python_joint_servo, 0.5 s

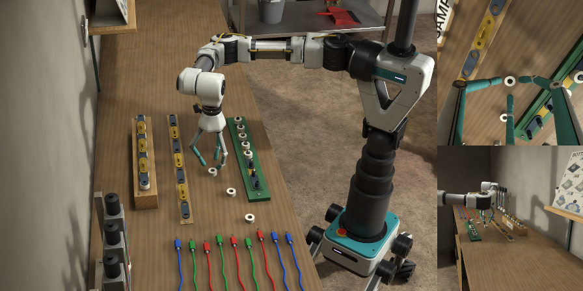R joints 87 66 -71 92 -94 100 69, 539 -370 50, 0 0 -100, -71 70 0, 42, tips 0 -27 199, 24 13 200, -23 14 199. Torso joints 274. Base. Camera 1627 476 1185, -63 -48 -61, -60 80 0
arm.servo_j([1.514, 1.156, -1.245, 1.602, -1.634, 1.754, 1.206])
arm.gripper.move(0.042)
arm.move_thumb(0.000, -0.027, 0.199)
arm.move_index(0.024, 0.013, 0.200)
arm.move_middle(-0.023, 0.014, 0.199)
torso.move(0.274)
base.move(0.000, 0.000, 0.000)

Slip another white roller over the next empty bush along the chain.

arm.servo_j([1.476, 1.161, -1.255, 1.611, -1.654, 1.706, 1.207])
arm.gripper.move(0.034)
arm.move_thumb(0.000, -0.023, 0.198)
arm.move_index(0.017, 0.010, 0.198)
arm.move_middle(-0.018, 0.010, 0.198)
